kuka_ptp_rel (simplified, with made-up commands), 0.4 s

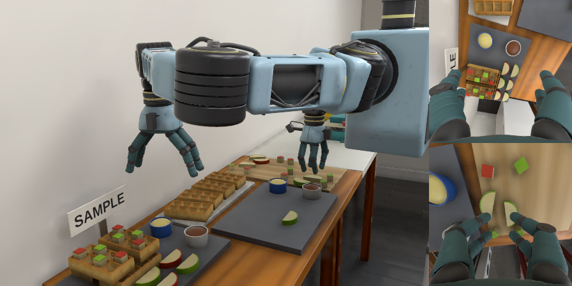R joints 90 66 -116 139 -110 73 -12, 300 -201 918, -1 0 -100, -3 -100 0, 30, tips 18 -23 131, 19 23 131, -19 23 131, -19 -23 131. L joints 105 76 -100 115 -85 93 -123, 416 328 1061, 0 0 -100, -95 -32 0, 112, tips 19 71 128, 19 -71 128, -19 -71 128, -19 71 128. Torso joints 758. Base. Camera -127 889 1331, 57 -78 -28, -81 -58 -4

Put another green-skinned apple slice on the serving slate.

R: PTP_REL {A1 -0.52, A2 2.58, A3 -0.88, A4 -1.19, A5 -0.83, A6 -1.44, A7 -7.73}
R: GRIP(30.0)
